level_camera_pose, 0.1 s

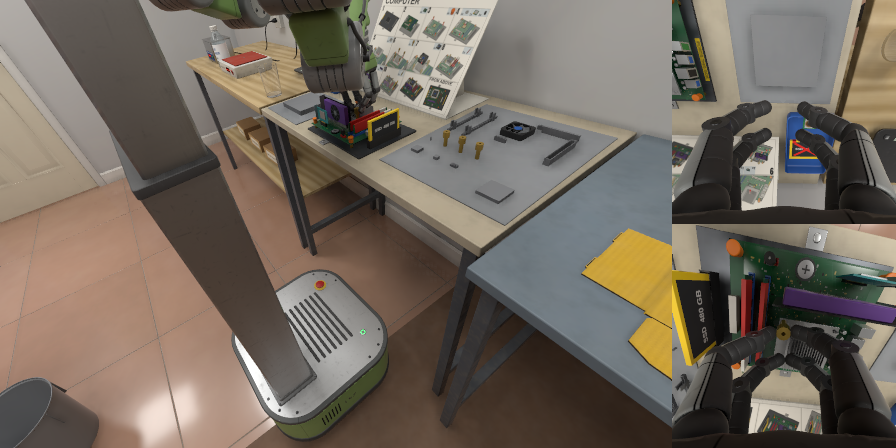R 28 320 837, 0 100 0, -71 0 70, 14, tips 18 -15 145, 18 15 146, -18 8 145, -18 -7 145. L -90 241 1114, 0 100 0, -56 0 83, 28, tips 18 22 146, 18 -22 147, -18 -23 147, -18 22 146. Base. Camera 1193, -9 66 74, 99 13 0
R507580459500600500429500570014t500500500i500500500m500500500r500500500 L477560528500600500444500583028t500500500i500500500m500500500r500500500 B500500500

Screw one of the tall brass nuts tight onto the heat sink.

R507580460500600500421500562000t500510497i500484493m500486494r500514493 Li500501500
